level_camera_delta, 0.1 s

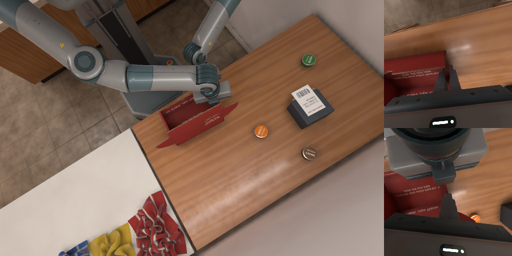R -25 832 327, 9 99 5, 99 -10 13, 0. L -49 898 370, 17 93 -33, 89 0 46, 9. Base. Camera 922, -15 95 27, 99 16 0

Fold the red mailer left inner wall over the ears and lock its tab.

R495530497500500500500 L499500500500500500498 B500500500
